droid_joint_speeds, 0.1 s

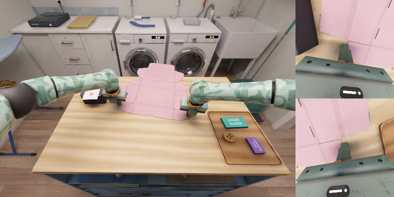R joints 87 35 -111 90 88 -71 95, 528 -211 14, 22 -6 -97, -20 -98 1, 0. L joints 82 22 -102 65 95 -70 57, 601 158 14, 22 -3 -97, -19 -98 -2, 0. Torso joints 377. Base. Head 0 47. Camera 134 0 553, 68 0 -73, 0 -100 0

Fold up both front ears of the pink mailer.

[0.01, 0.27, -0.07, 0.59, -0.23, -0.07, 0.33, 1.00, 0.07, 0.35, -0.16, 0.92, -0.32, -0.07, 0.80, 1.00, 0.000, -0.004, 0.000, 0.00, 0.00, 0.00]
